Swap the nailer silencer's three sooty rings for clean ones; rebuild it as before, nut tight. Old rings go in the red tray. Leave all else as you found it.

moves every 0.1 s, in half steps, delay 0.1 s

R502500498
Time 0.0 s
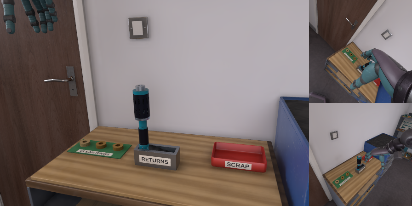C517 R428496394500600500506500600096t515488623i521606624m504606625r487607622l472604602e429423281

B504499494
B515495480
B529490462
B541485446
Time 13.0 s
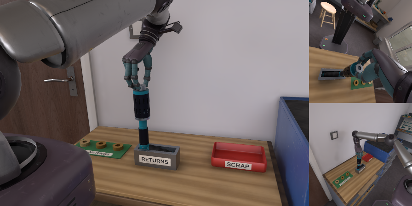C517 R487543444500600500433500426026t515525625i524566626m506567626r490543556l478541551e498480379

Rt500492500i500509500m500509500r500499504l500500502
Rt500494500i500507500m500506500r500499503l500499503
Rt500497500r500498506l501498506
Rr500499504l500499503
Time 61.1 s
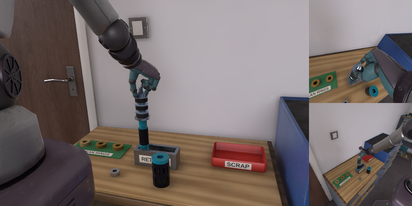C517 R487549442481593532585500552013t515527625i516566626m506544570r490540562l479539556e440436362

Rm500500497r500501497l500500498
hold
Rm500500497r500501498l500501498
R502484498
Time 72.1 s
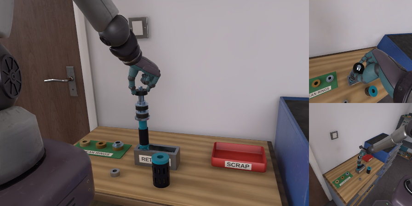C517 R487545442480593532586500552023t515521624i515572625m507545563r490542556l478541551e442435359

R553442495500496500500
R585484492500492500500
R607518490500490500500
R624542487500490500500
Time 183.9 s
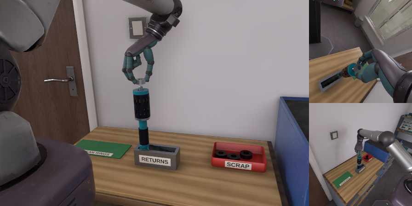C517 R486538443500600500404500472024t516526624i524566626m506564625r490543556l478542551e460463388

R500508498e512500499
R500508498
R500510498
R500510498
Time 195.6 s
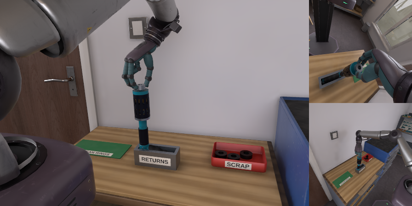C517 R487542443501600500406501465025t514527624i524566625m507567625r490542556l478542551e496469374

R500498496502658502500
R501498494502658502500e471390397
R501500494502658500500
R498500496502658500500t504514497r500501500
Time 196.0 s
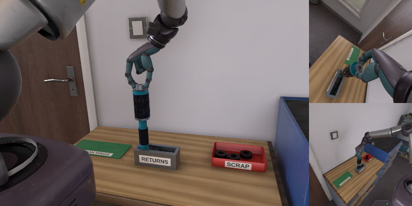C517 R487542443500600500413500550025t513527624i524566625m507567625r490542556l478542551e499454357

R500500496502652500500
R500500496502636500500
R500500496500618500500
R498500496500604498500
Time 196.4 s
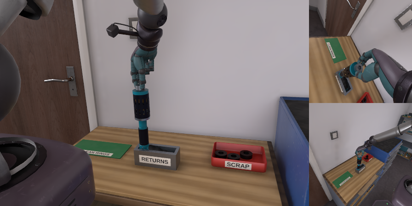C517 R487542443499600499485501599025t514527624i524566625m507567625r490543556l478542551e478436349

R498500496500590498500e363470530
R498500498502580498500
R500500498502572498500e368496536
R500500498500568498500
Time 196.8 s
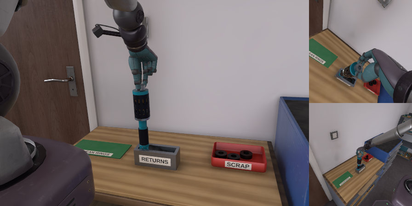C517 R487542443499600500528501596025t514527624i524566625m507567625r490543556l478542551e462432352

R498500498500572498500e357520543
R498500498500580498500
R498500498500590498500e347552548
R500498498498600498500
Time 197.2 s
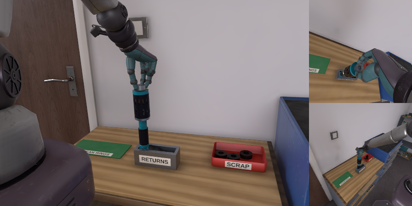C517 R486543443499600500565501576025t515527624i524566625m507567624r490543556l478542551e440434359

R500498500498620498500
R500498500498638498500
R500498500498650498500
R498498500498656498500
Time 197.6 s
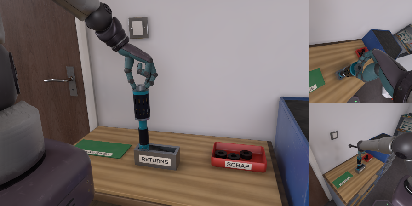C517 R487542443499600500600501508025t515527624i524566625m507567625r490543556l478542551e413453372

R498498500498658498500
R498498498498658498500
R500498498498658500500
R500498496498652502500
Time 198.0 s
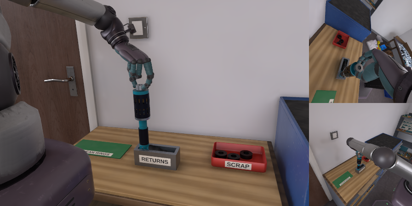C517 R487542444500600502569501427025t515527624i524566625m507567625r490543556l478542551e418471388

R500498496498634502500
R501498494496606502500t502509498i499495499m500496499
R501498494498566502500t501502500i500499500m500499500
R500498496498532502500t500499500i500502500m500502500
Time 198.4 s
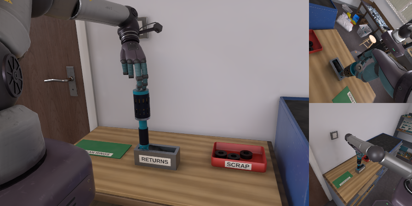C517 R487542444501600501514501401025t515527624i524567625m507567625r490543556l478542551e432478395

Rt500497500i500504500m500504500
Rt500493500i500507500m500507500r500500501l500500501
Rt500492500i500507500m500506500r500500503l500499504
Rt500495500i500504500r500499503l501497504
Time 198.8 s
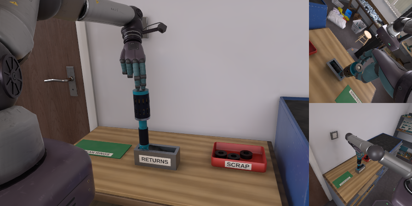C517 R487542443500600500506500400036t515521625i524572625m507573625r490543557l478541551e436480396

R500498496r500498506l500499504
Rr500499504l500500503
Rr500500504l500500503
Rr500500502
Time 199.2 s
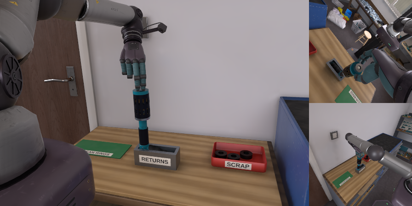C517 R486542443500600500506500400042t515518625i524575625m507575625r490541563l478540557e436480396

Rr500500502l501500502
Rr500500502
hold
Rr500499501l500499501
R502498496500480500500
R500498496500452500500
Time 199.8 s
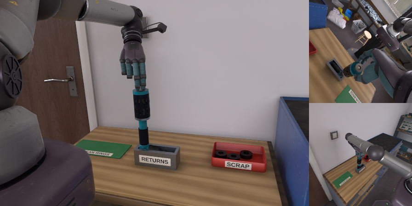C517 R487542443500600500508500400042t515518625i524575625m507575625r490540566l478539560e436480396

R500498496502416500500
R498498496502386500500e396456456
R501496494500366500500
R501496494498354498500
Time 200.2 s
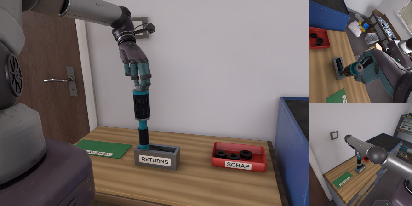C517 R486543443499600501550501414042t515518625i524575625m507575625r490540566l478539560e426475393

R503496494498352498500
R503496494500350498500
R502498496500350498500
R500498496502352498500
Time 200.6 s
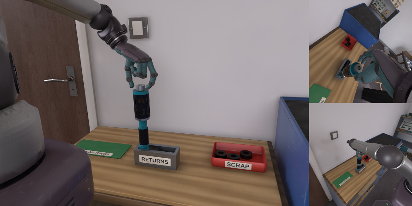C517 R487542443499600500598501479042t515518625i524575625m507575625r490540566l478539560e412462380

R500500496502360498500
R500500496502370498500
R500500498502382498500
R500498498502398498500
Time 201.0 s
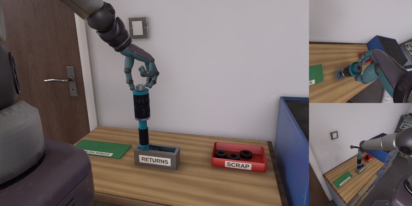C517 R487543443499600499580501560042t515518625i524575625m507575625r490540566l478539560e427440364

R500494500504414500500e641450451
R500492500504424500500
R500494498504430500500e637478456
R502494498502430500500
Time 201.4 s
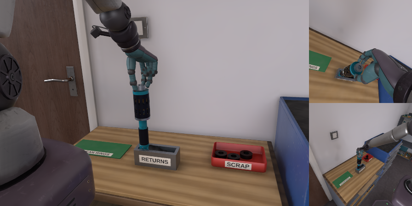C517 R487543443500600499548501588042t515518625i524575625m507575625r490540566l478539560e444434358

R502494498502430500500e636500460
R504494500502428500500e628510466
R502494500502428502500
R500496500502410502500e629536476
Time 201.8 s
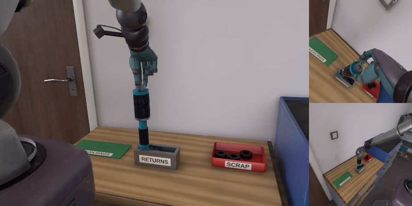C517 R487543443501600499506501600042t515518625i524575625m507575625r490540566l478539560e470433351

R500496500502388502500
R502496500502368502500
R504494500502356502500e614586529
R504496500502352502500
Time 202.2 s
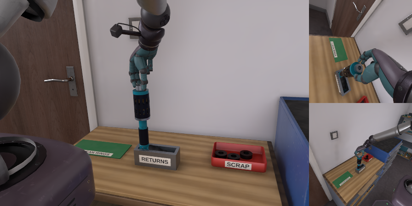C517 R487542443501600499450501587042t515518625i524575625m507575625r490540566l478539560e486440349

R500498498500352502500
R500500498500352502500
R500500496498352502500
R500502496498352500500
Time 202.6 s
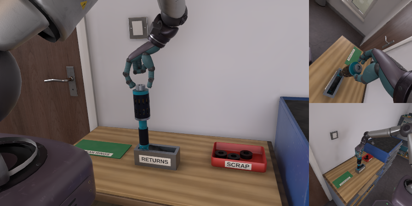C517 R487542444501600501402500521042t515518625i524575625m507575625r490540566l478539560e499455358

R498502496496354500500
R498502496496366500500
R496500496496384500500t500503500i500498500m500498500
R498500496496420500500t500506500i500495500m500496500
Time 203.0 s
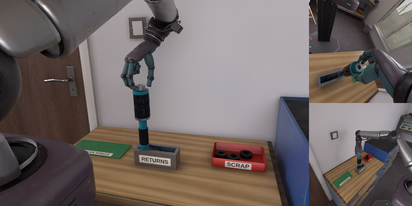C517 R487542444500600501417500445042t515518625i524575625m507575625r490540566l478539560e496470375

R498500496498456498500m500496500
R500500496498482498500t500505500i500495500m500496500
Rt500505500i500496500m500496500
R500498498t500505499i500496500m500496500
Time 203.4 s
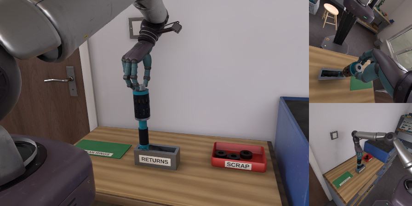C517 R487542443500600500435500424030t515524625i524569625m507570625r490540566l478539560e491474381

Rt500500499i500498500m500496500
Rt500501500i499499500m499500500
Rt501508498i499497499m500498499r500500499l501501499
Rt502515497i499495499m500496499r500500497l501500497
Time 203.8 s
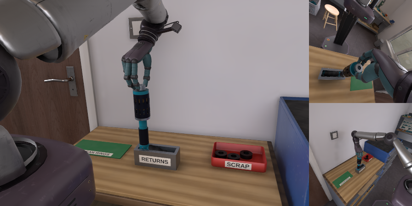C517 R487542443500600500435500424028t514525624i524568625m506568625r490540566l478539560e491475382

Rt502517496i499492498m500493498l501500497
Rr500500497l501500497
Ri499491498m499492497r500500497l501501497
Rr500500497
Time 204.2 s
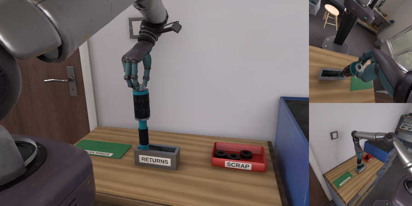C517 R487542444500600500435500424025t515528624i524568625m506567625r490540562l479539555e491475382

Rr500500497l500500498
Rm500493498r500501497l500500498
hold
R500498496500508500500
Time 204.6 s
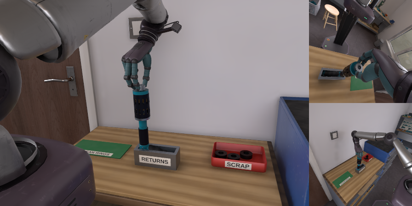C517 R487542444500600500435500424025t515527624i524567625m506567625r490540559l479540553e491475382

R500500496500534500500r499501498l500501499
R500500496502566500500
R503500494502602500500
R503498494502626500500r500501499l500501499
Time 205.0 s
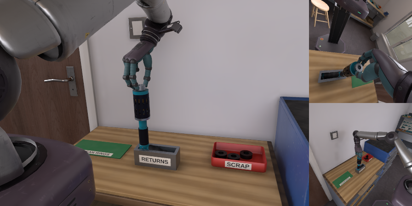C517 R487542443501600500416501446025t515527624i524567625m506567625r490541557l478541552e495471377

R503500494500640502500
R500500496500646502500
R500500496500648502500
R500500496502650500500e469394405
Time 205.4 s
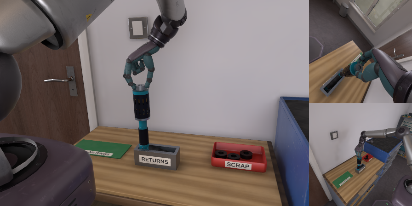C517 R487543443500600500401500512025t514527624i524567625m506567625r490542556l478542551e500462365

R499500494502650500500
R499500494502650500500
R499500494500650500500
R501500494500642500500
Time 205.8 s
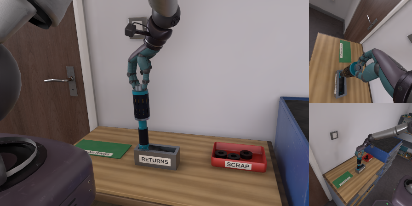C517 R487543443500600499452501588025t514527624i524567625m506567625r490542556l478542551e488441349

R500500496502620498500
R500500496502596498500
R498500496502580498500e381474525
R498500498500572498500
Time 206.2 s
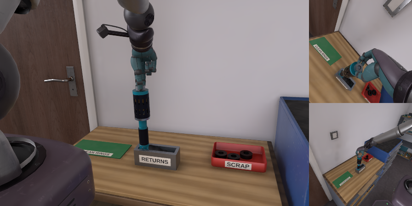C517 R487543443499600500511500599025t514527624i524567625m506567625r490542556l478542551e468433351

R498500498500570498500e368496536
R498500498500568498500
R498500498500568498500e360518541
R498500498500568500500
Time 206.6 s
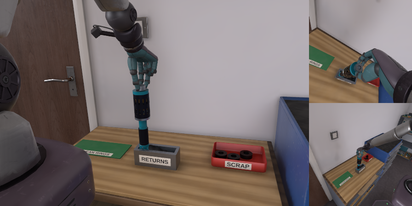C517 R487543443499600500549500587025t514527624i524567625m506567625r490542556l478542551e447433357

R498500498498578500500e357542545
R498500498498592498500
R498500498498608498500e346586558
R498498500498624496500
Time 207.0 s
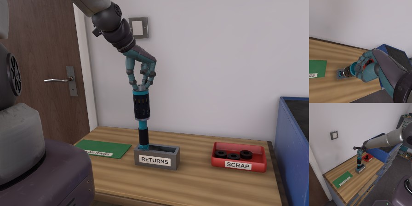C517 R487543443498600500579502561025t514527624i524567625m506567625r490542556l478542551e430438362

R498498500500636496500
R498498500498644498500
R498498500498646498500
R498498500498648500500
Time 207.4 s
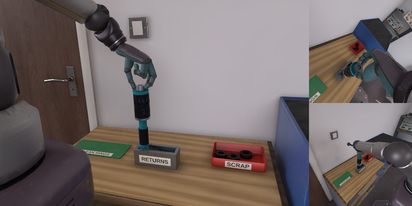C517 R486543443499600501598501480025t514527624i524567625m506567625r490542556l478542551e411460378

R500500500498648500500
R500500498498648500500
R500500496498644502500
R500498496498628502500
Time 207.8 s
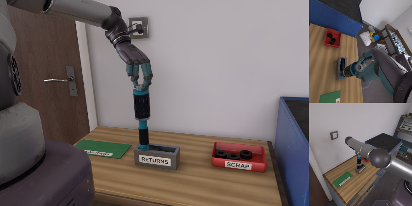C517 R487543444501600502551501414025t514527624i524567625m506567625r490542556l478542551e423475392

R500498496498604502500t502511497i499494498m500495498r500501500
R501498494498566502500t501503500i500498500m500499500r500501500
Rt500499500i500501500m500501500r500499500
Rt500497500i500504500m500504500r500499500
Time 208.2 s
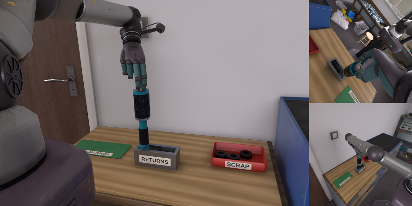C517 R487543444501600501508500400027t514526625i524567626m506567625r490543556l478542551e434480396

Rt501495500i500506500m500505500
Rt501492500i500507500m500507500r500499502l501498503
Rt501494500r500499506l501498505
R500498498t501497500r500499505l500499504
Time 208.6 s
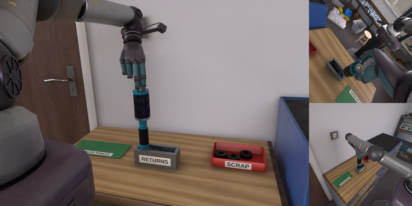C517 R487543443500600500506500400042t515518625i524575626m506575625r490541559l479540554e436480397

hold
Rr500500502l500500502
Rr500500502
Rr500500502
Rr500500502l500500502
Rr500500502
Rr500500502
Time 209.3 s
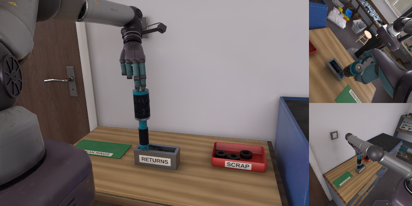C517 R486543444500600500506500400043t515518625i524576626m506576625r490540565l478539559e436480397

Rl501500501
hold
R500500496500482500500
R500498496500454500500
R500498496500418500500
R501496494500384500500
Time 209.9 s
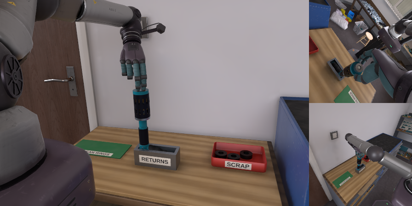C517 R486543444500600500520500402043t515518625i524576626m506576625r490540566l479539559e430478395

R501496494500362500500e383440437
R501494494500352498500
R503496494500348498500
R503496494500348498500
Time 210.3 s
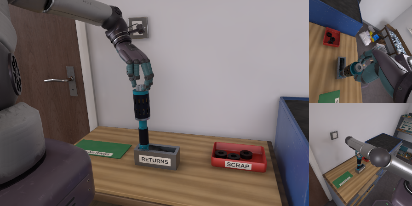C517 R486543443499600501574501433043t515518625i524576626m506576625r490540566l479539559e416470387

R503498494500346498500
R500500496500346498500
R500500496500356498500
R500500496502370498500
